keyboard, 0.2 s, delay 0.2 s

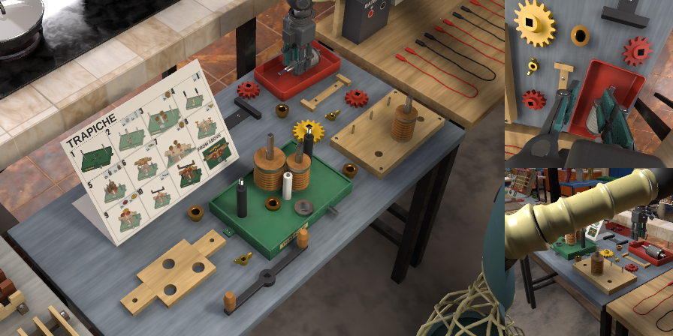R 127 1308 1551, -1 100 1, -65 -1 76, 42. Base. Camera 1407, 0 75 66, 100 0 0

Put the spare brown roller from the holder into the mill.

> d35 r12 s25 q1
